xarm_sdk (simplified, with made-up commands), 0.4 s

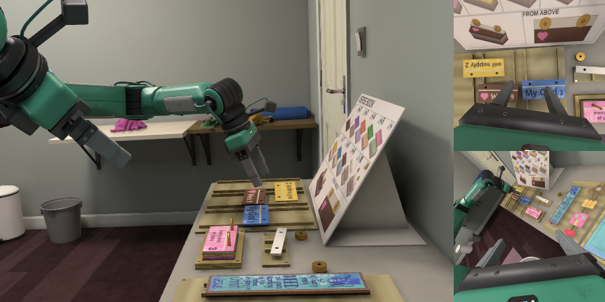R 557 -89 282, 14 78 -60, 78 -47 -42, 110. L 665 429 96, 35 11 -93, -4 -99 -13, 66. Camera 870 -589 354, -26 95 -18, 96 26 -6
right.set_servo_cartesian([557.2, -88.9, 282.3, -145.2, -42.7, 33.9])
right.set_gripper_position(850)
left.set_servo_cartesian([665.2, 429.1, 95.5, -171.8, -20.1, -5.3])
left.set_gripper_position(510)

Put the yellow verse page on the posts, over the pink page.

right.set_servo_cartesian([557.0, -88.7, 282.4, -145.1, -42.7, 33.8])
left.set_servo_cartesian([681.7, 505.8, 90.8, -165.3, -7.6, -41.3])
